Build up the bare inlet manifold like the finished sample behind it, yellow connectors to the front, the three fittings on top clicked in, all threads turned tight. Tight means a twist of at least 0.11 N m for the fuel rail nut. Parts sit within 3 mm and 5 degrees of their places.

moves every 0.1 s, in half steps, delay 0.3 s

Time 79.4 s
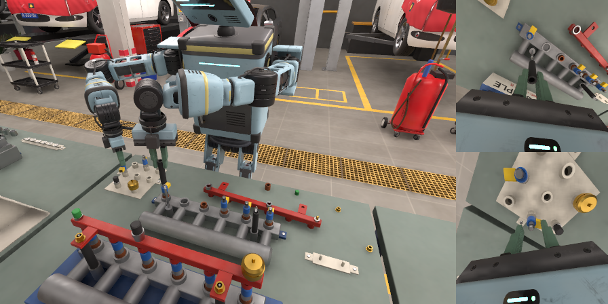C533 R391642451500600500552500415036e357566518 L450603394499600501600501502017e523553421

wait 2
R498504501 L498504507499500498500
R499508503 L496510512
R501510502 L497518510
R500508500 L499524503
L502536499
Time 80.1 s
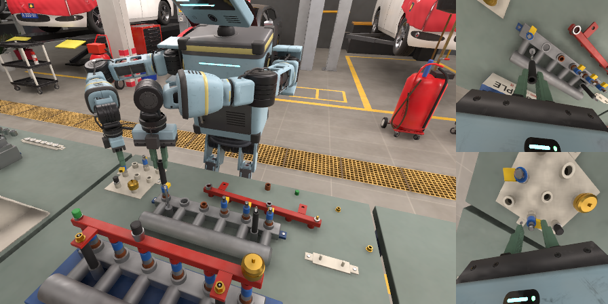C533 R391642451500600500552500415036e357566518 L450604395500600500600500502017e522553421

L500548500
L500560500
L500570500
L500572500
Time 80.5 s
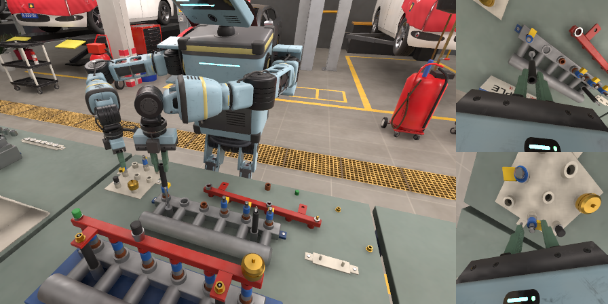C533 R391643452500600500552500415036e357567518 L450609396500600500600500502017e522556421

L500568500
L500556500
L502542499
L500522500
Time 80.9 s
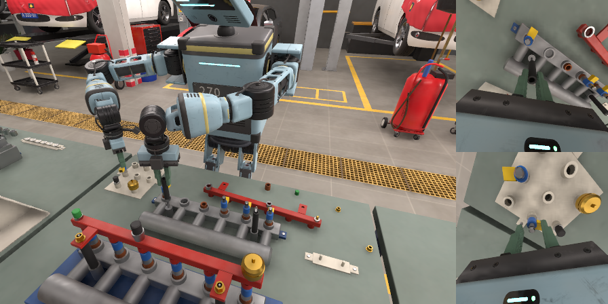C533 R391643451500600500552500415036e357567518 L450624396501600500600499502017e522563421

hold
hold
hold
R500500500500500500464 L500502500500500500513
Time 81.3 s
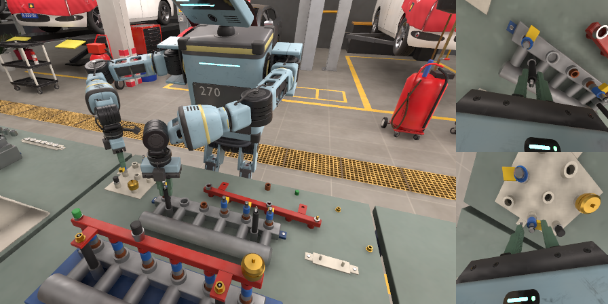C533 R391643451500600500552500415036e357567518 L450633396500600500600500502017e521568422

hold
hold
hold
hold
hold
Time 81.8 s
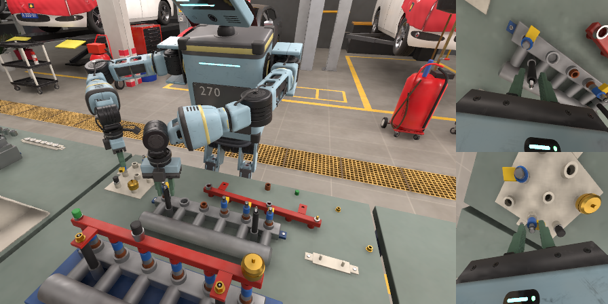C533 R391643452500600500552500415020e357567518 L450633396501600500600499502030e521568422

R500492500 L500490500
R500476500 L500474500
R505458496500494500500 L502454499
R516446492501484502500 L505440502
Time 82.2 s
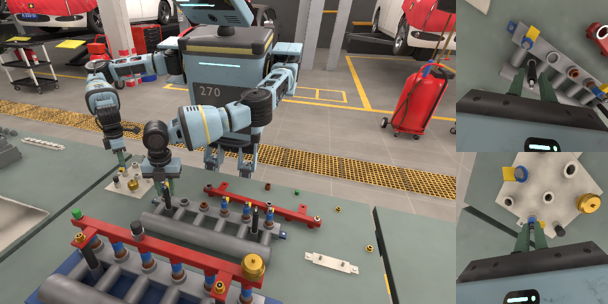C533 R391643452500600500552500415011e357567518 L450633396500600500600500502030e521568422

R537444479501462502500 L518438508500498500516
R565448463502436499500e515478440 L542450518500496500500
R587456448502418499500e526480414 L570466526500492500500
R601460441501412502500e538484401 L598480536502488499500
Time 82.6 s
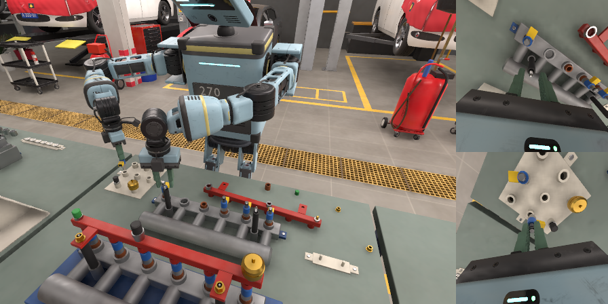C533 R393634450499600500559500419011e357565518 L451622396500600500600500502030e523563421

R610466435500410500500e551488394 L615492545502484499500
R614470434500406500500e561488394 L621496549503480501500
R614476434500404500500e571490397 L625502550503476501500
R614480434500406500500e579492402 L625502550502472499500
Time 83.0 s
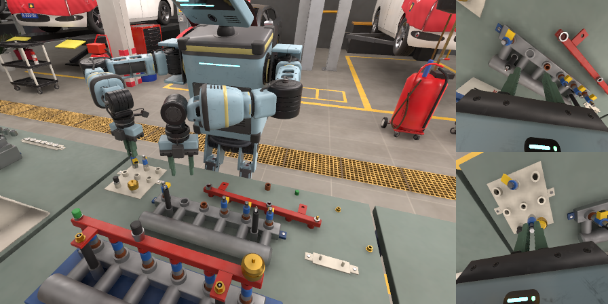C533 R412625439499600500595501468011e362561501 L467616403500600499600500509046e540559415

R615488433500406500500e589496409 L625510550502472499500
R615492433500404500500e598498416 L625520550502472499500
R613498432500404500500e604500425 L627538549502472499500
R614506434500404500500e611506432 L628558551502476499500
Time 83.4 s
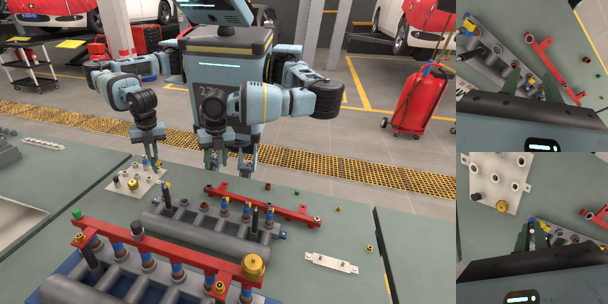C533 R437620424500600501593500537011e377559479 L494616413500600499596501527046e568558413

R612512434500406500500e617510443 L623576550502480499500
R610514435499406498500e622512454 L615590547502484499500
R596522443499412498500e613516466 L595598540502488499500
R573528456498426501500e593518478 L567594527
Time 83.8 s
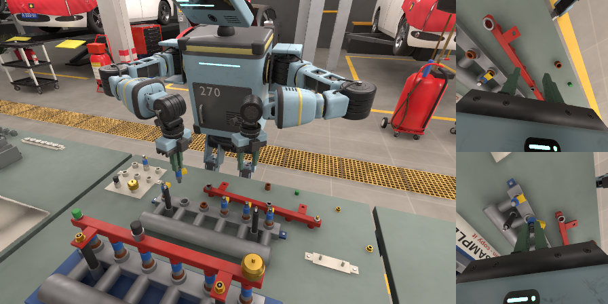C533 R461620410499600501546499589011e400559462 L521625423499600499589501545046e595562421

R544530470498448501500e562518488 L538578515499496498500
R516530485499474498500e529516497 L516554507
R500524496499492498500e507512502 L503530501
Re501504502 L497510499
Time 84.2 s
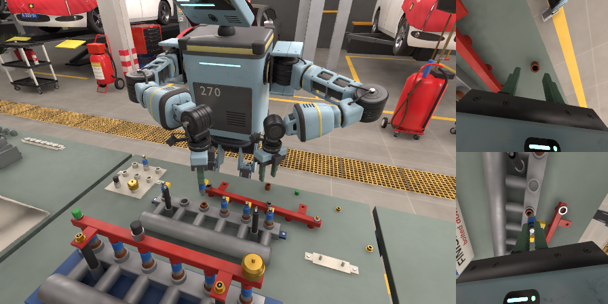C533 R480625399499600500488500599011e424562454 L539646431500600500586500551046e612569434

hold
R500500500 L500500500
hold
hold
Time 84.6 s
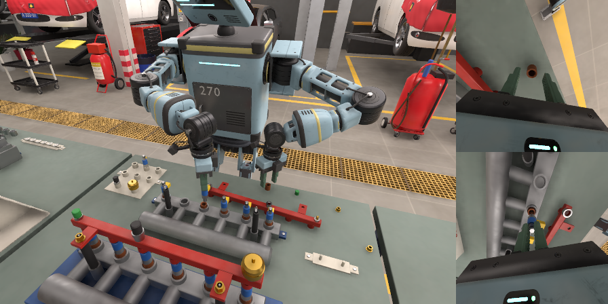C533 R481629398500600500480500598011e428564453 L540651431500600500585500552046e613572435

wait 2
R495504498500498500500 L500506500
R490508497500496500500 L500514500
R491516499 L498514501
R496522501 L498510501
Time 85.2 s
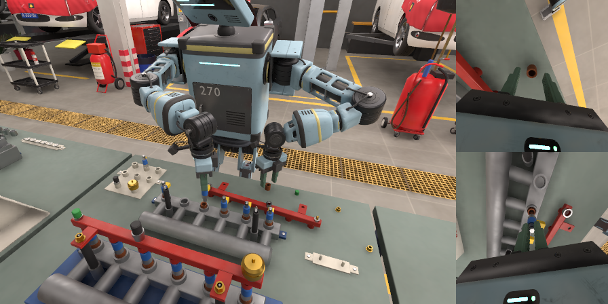C533 R481629398500600500481500598011e428564453 L540651431500600500585500552046e613572435

R500532500 L500506500
R500534500
R500522500
R500506500
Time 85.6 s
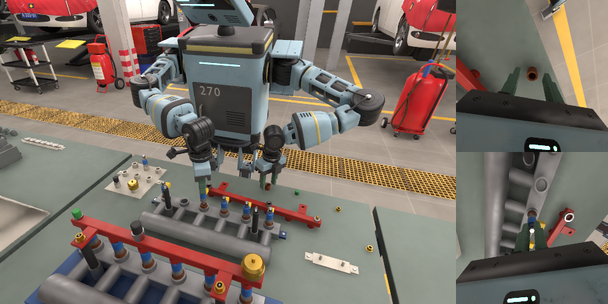C533 R480633398500600500479500598011e427566454 L540654431500600500585500552046e612573434

hold
hold
R500504500500500500513 L500500500501500502460
L500500500501500502460
L499500498500500500464
